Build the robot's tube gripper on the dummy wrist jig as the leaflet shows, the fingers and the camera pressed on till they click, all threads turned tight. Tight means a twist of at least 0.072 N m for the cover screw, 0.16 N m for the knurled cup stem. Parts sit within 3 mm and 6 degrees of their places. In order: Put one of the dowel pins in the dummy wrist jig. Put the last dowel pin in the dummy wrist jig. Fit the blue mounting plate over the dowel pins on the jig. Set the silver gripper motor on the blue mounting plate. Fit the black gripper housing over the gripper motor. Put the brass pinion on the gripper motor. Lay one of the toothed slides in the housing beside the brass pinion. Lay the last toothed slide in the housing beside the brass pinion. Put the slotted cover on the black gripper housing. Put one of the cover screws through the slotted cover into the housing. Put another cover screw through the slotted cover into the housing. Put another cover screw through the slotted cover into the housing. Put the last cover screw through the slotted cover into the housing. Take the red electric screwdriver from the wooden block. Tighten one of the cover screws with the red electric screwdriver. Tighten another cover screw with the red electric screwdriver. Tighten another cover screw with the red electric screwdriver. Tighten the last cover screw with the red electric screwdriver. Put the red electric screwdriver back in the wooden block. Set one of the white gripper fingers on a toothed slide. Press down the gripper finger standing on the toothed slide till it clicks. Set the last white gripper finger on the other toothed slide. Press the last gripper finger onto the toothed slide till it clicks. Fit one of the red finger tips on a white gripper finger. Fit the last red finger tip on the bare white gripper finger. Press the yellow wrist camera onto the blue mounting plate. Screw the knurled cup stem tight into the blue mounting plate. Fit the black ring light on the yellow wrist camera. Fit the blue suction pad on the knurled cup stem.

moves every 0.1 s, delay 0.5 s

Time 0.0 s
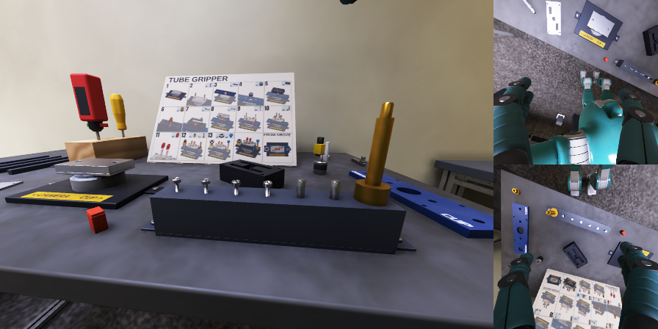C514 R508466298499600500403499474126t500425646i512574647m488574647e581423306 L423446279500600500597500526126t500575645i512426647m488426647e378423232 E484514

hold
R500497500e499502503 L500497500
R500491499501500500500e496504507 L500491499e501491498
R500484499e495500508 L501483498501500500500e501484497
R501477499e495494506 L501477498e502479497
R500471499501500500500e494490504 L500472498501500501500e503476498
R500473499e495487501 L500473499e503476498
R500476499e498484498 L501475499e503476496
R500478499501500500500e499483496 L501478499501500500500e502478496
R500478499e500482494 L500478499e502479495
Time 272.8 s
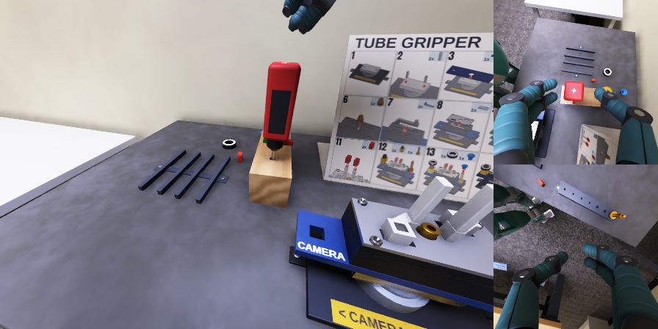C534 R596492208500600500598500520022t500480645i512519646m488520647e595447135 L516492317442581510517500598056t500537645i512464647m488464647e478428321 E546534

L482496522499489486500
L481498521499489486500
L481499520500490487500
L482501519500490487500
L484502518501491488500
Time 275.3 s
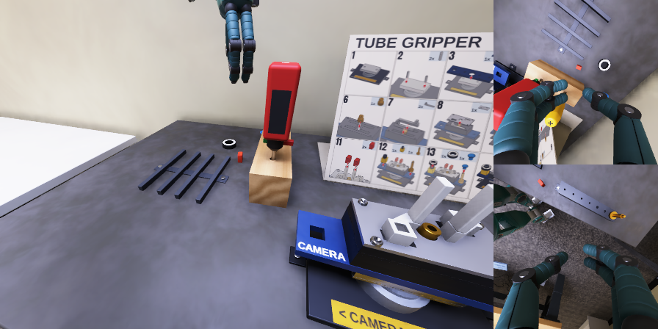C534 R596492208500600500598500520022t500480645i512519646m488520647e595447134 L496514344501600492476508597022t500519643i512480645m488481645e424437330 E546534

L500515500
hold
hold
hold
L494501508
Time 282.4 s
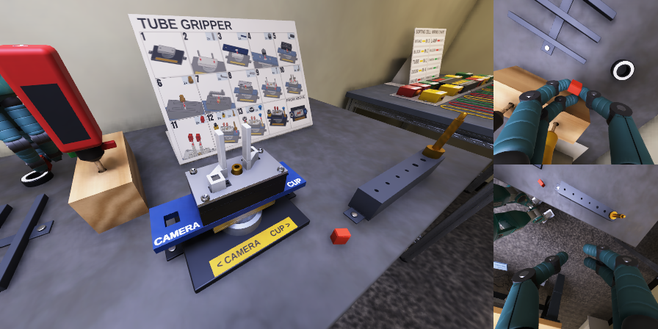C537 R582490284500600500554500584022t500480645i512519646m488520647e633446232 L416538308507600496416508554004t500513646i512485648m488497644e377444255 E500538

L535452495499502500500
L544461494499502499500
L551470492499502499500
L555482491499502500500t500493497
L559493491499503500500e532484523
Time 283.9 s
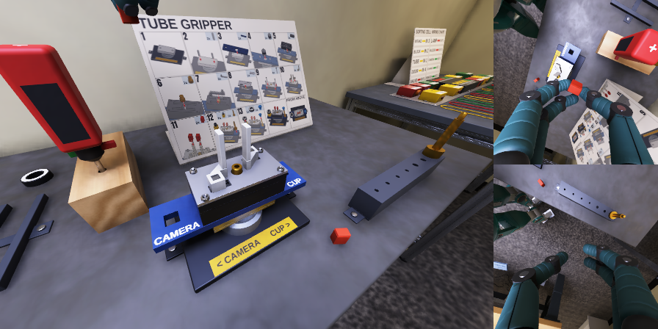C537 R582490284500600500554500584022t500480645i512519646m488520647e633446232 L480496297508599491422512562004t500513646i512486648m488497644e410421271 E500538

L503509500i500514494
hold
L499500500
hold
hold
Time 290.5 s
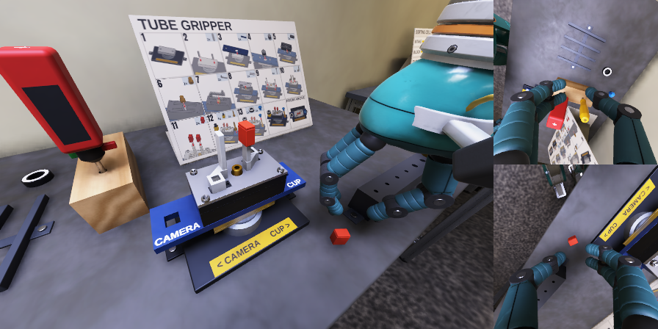C537 R533542283492600504406491534029t500476645i512522646m488523647e611484267 L417490285500600500424500565028t500523646i512478647m488478646e368433228 E500538

hold
hold
hold
Rt500505500i500495500m500494500
hold
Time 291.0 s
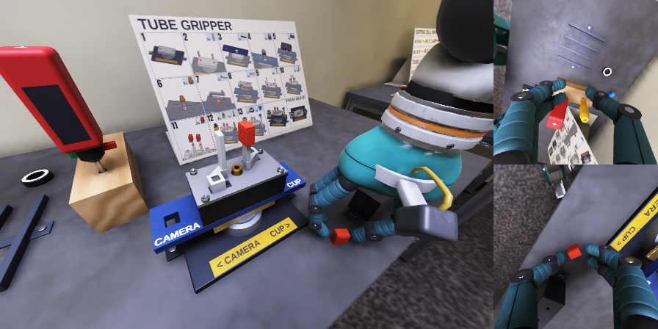C537 R533554283492600503407491535029t500476645i512522646m488523647e610491265 L417490285500600500424500565028t500523646i512478647m488478646e368433228 E500538

R501499500t500505500
Rt500505500i500495500m500494500
Rt500505500i500495500m500494500
Rt500505500m500494500
Rt500505500i500495500m500494500
Rt500499500i500500499m500494500
Rt500499500m500494500
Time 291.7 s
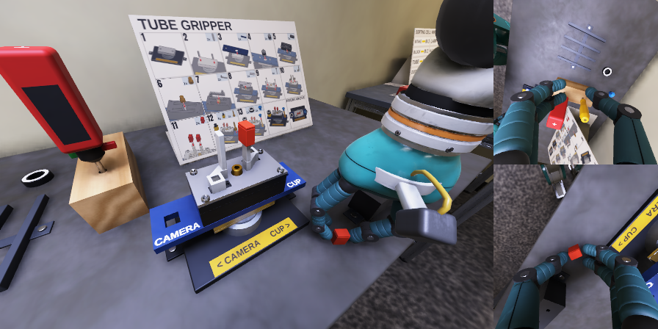C537 R533554283492600503407491535019t500481645i512518646m488517647e611491264 L417490285500600500424500565028t500523646i512478647m488478646e368433228 E500538

Rt500503499i500498499m500499499
Rt500507498i500495499m500498498
Rt500510497i500493499m500496498
Rt500510497i500491498m500495498
Rt500508497i500490497
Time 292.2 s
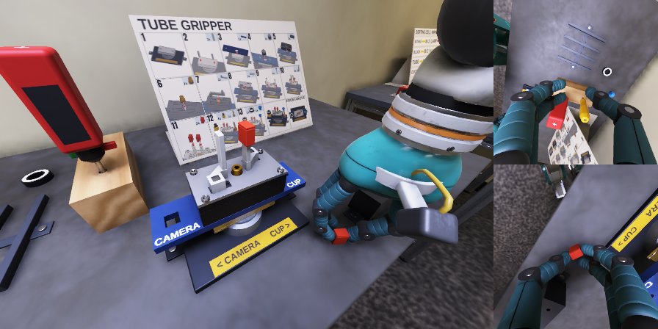C537 R533554283492600503407491535010t500485646i512515647m488509647e611491264 L417490285500600500424500565028t500523646i512478647m488478646e368433228 E500538

R500499500i500488496
R500496500
R500492500
R500490500
R500488500
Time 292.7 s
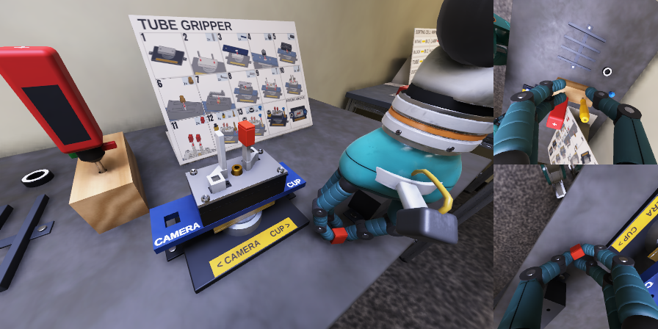C537 R533554283492600503407491535004t500489645i512517648m488503645e611491264 L417490285500600500424500565028t500523646i512478647m488478646e368433228 E500538

R499486500
R499488500
hold
hold
hold
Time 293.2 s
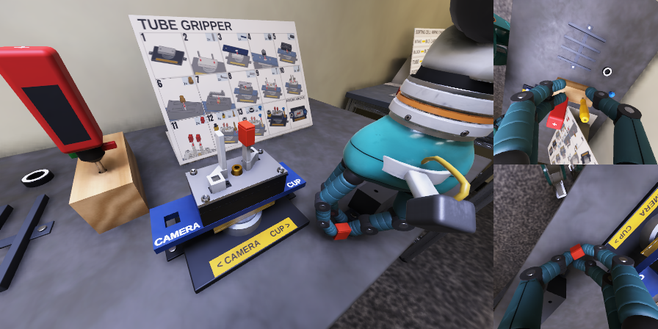C537 R533550283492600503407491535003t500489645i512516647m488502644e611490265 L417490285500600500424500565028t500523646i512478647m488478646e368433228 E500538

R499491500500499500500
R498480500500497500500
R494470501500490500500
R489464502500482500500
R481460504500471501500
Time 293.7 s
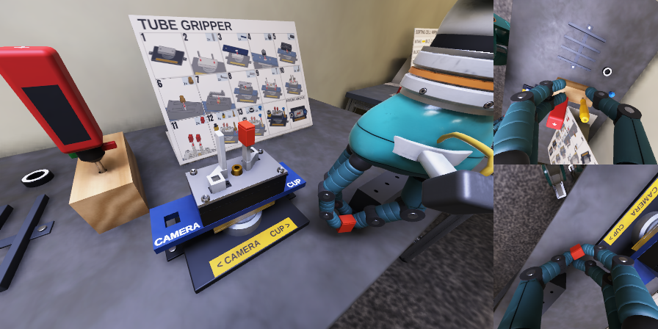C537 R533546283492600503407491535003t500489645i512516647m488502644e611487266 L417490285500600500424500565028t500523646i512478647m488478646e368433228 E500538

R475460505499462501500
R470465506499459500500
R467470506499458500500
R466475506499458500500
R466479506499458501500
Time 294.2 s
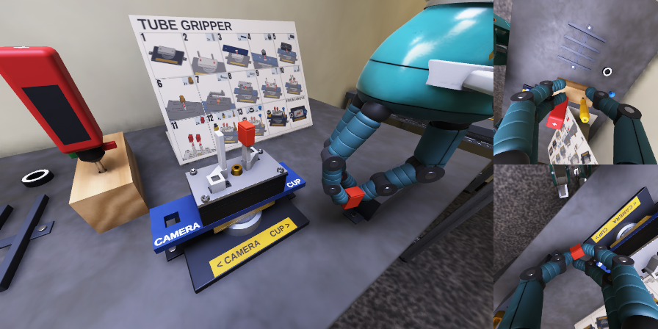C537 R529532284491600502402491515003t500489645i512516647m488502644e609481269 L417490285500600500424500565028t500523646i512478647m488478646e368433228 E500538

R467483506499457500500
R467487506499458500500e460482513
R468491506499459500500e462479510
R472495505499461500500e465487507
R478499503499466500500e471492504
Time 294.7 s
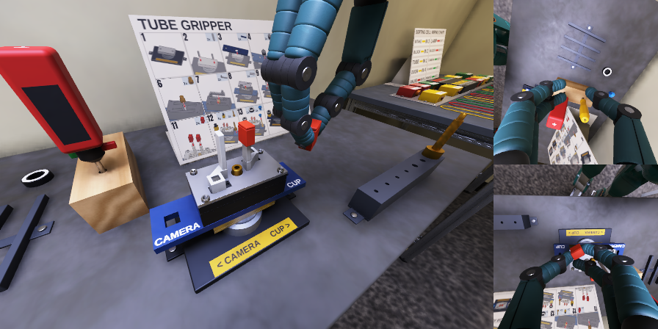C537 R511514287493599493421490440003t500489645i512516647m488502644e591471281 L417490285500600500424500565028t500523646i512478647m488478646e368433228 E500538

R484503502500473500500e480489502
R490508502501483500500e488493500
R495512501500493501500e495502500
R498508501500498501500t500506498i500487495
hold
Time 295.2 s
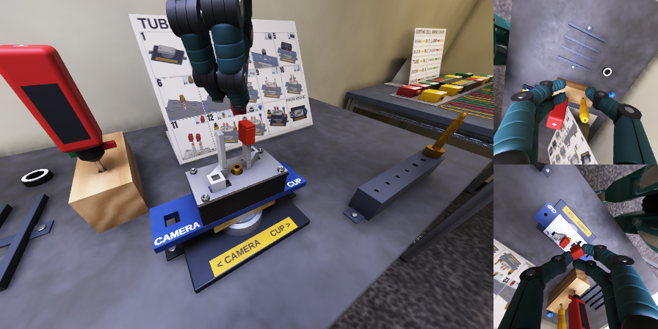C537 R495509290501599487485488402003t500489645i512516647m488502644e570463288 L417490285500600500424500565028t500523646i512478647m488478646e368433228 E500538

R500500500
hold
hold
hold
hold
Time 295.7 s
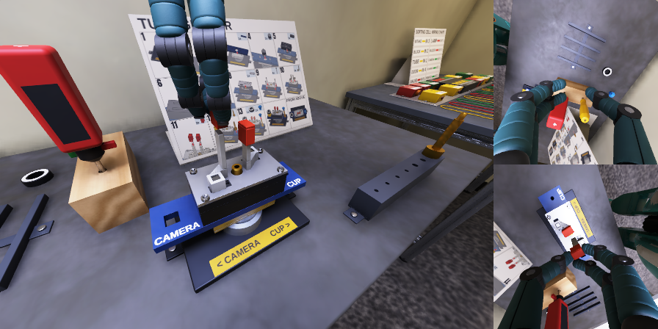C537 R491513291503599488507488401004t500488645i512516647m488502644e563462289 L417490285500600500424500565028t500523646i512478647m488478646e368433228 E500538

R501500500
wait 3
R499501498502500500500
R499503497503500501500
R499502498502500501500
R500501499
hold
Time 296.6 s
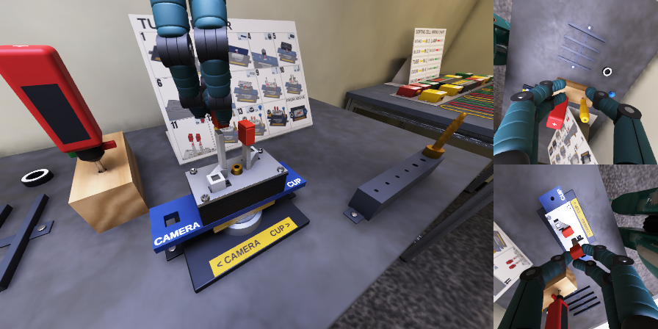C537 R491513291503599488506488401004t500488646i512515647m488502644e564462289 L417490285500600500424500565028t500523646i512478647m488478646e368433228 E500538

hold
R500500500500501500500
R500501500
hold
R500502500
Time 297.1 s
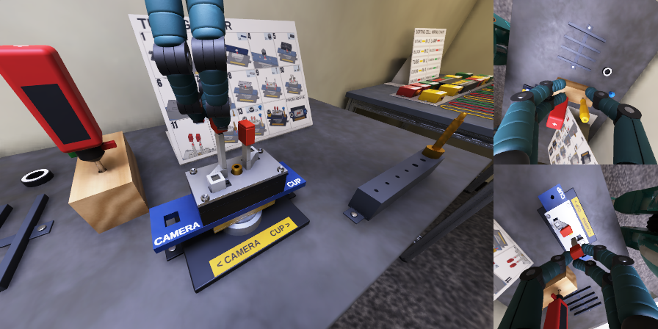C537 R491513290502600491507491401004t500488646i512515647m488502644e564462289 L417490285500600500424500565028t500523646i512478647m488478646e368433228 E500538

R500503500
R500505500
R500506500
R500508500
R500509500
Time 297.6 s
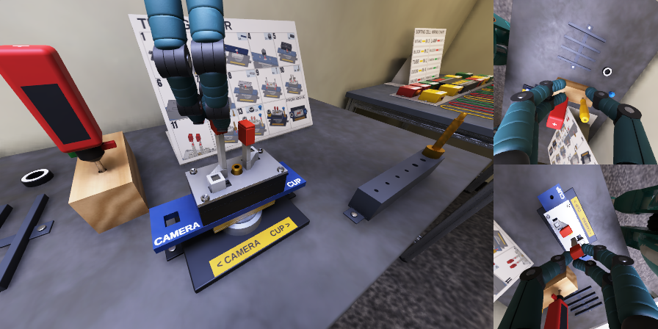C537 R491514290502600491506491401004t500488646i512515647m488502644e564462289 L417490285500600500424500565028t500523646i512478647m488478646e368433228 E500538

R500508500
R500505500
R500503500
hold
hold
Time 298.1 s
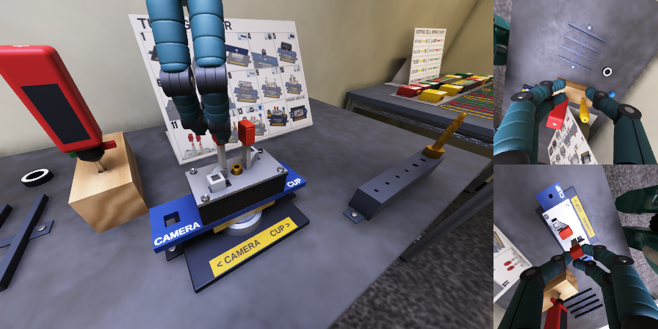C537 R491517290502600491506491401004t500488646i512515647m488502644e564464289 L417490285500600500424500565028t500523646i512478647m488478646e368433228 E500538

R502500501
R503500502
hold
hold
hold
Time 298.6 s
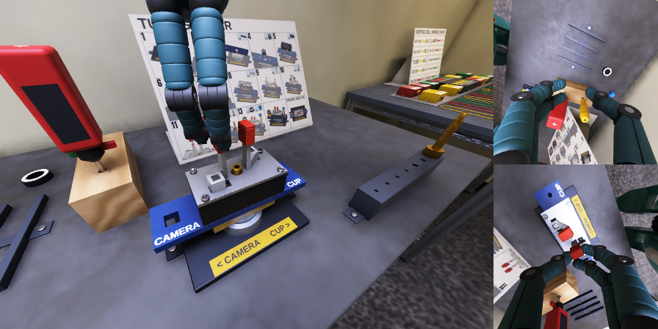C537 R491519290502600491506491401004t500488646i512515647m488502644e564465289 L417490285500600500424500565028t500523646i512478647m488478646e368433228 E500538

Rt500504499i500494498
Rt500501500i500499500
R500499500t500498500i500502500m500502500
Rt500497500i500503500m500503500
Rt500496499i500503499m500505500
Rt500493499i500507499m500513501
Rt500492500m500516502
Rt500494500i500502500
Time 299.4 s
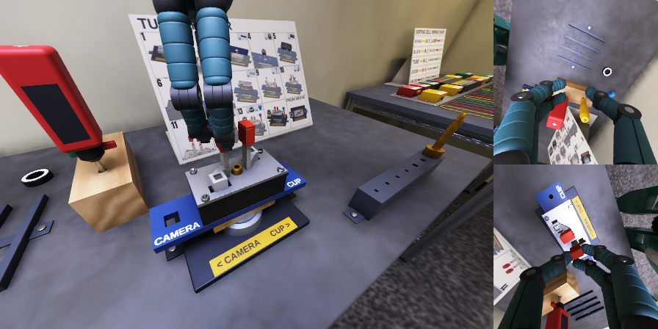C537 R491519290502600491506491401005t500487646i512516647m488502644e565465289 L417490285500600500424500565028t500523646i512478647m488478646e368433228 E500538

Rm500508501
Rm500504501
hold
R500499500
R500490500m500501500
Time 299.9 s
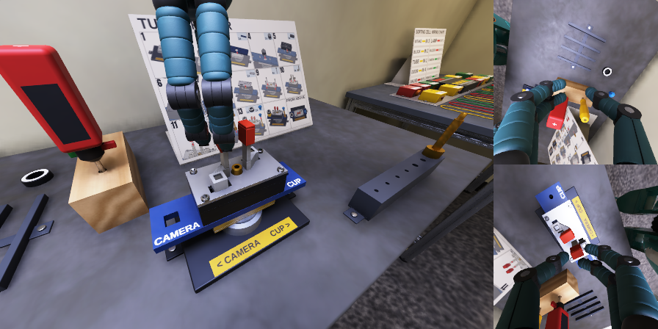C537 R491519290502600491506491401021t500480645i512522646m488513645e565465289 L417490285500600500424500565028t500523646i512478647m488478646e368433228 E500538

R502479500
R513470499501502500500
R526466498501504500500
R542468497501506500500
R555472497501507500500e553483486
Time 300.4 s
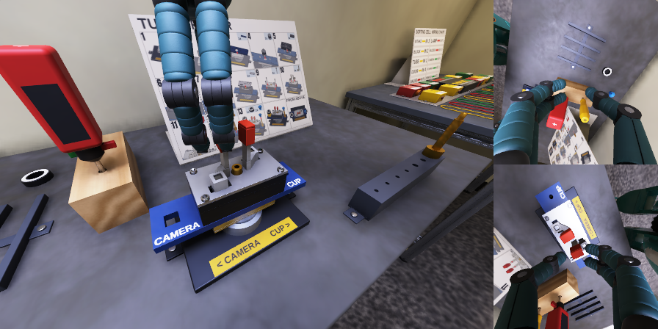C537 R491518290502600491506491401027t500477646i512522647m488521647e565465289 L417490285500600500424500565028t500523646i512478647m488478646e368433228 E500538

R561477496502507500500
R563480495502507500500
R563484495501507500500
R563486496500507500500
R564488496500507499500
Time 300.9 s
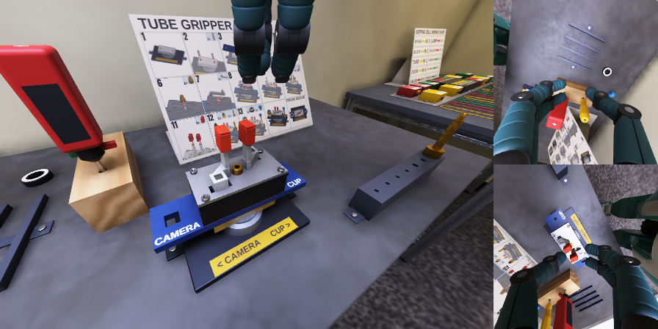C537 R506502289501600493499493400028t500477646i512522647m488522647e576457287 L417490285500600500424500565028t500523646i512478647m488478646e368433228 E500538

R565489495501507499500e548490451
R564491495501508499500e544489445
R562493496501508499500e537490444
R554496496502507499500
R544501497501506499500
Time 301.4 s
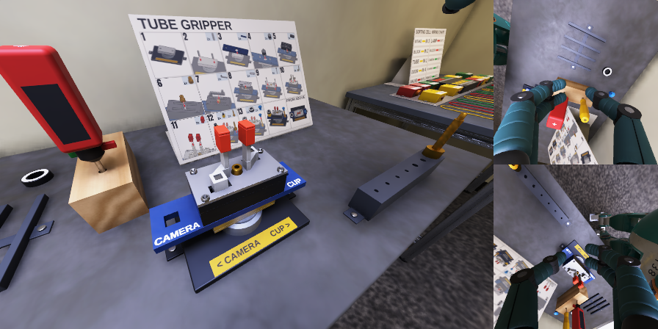C537 R541492287499600496485496401028t500477646i512522647m488522647e608452270 L417490285500600500424500565028t500523646i512478647m488478646e368433228 E500538

R532503498501504499500
R521506499501503499500
R510505499
hold
hold
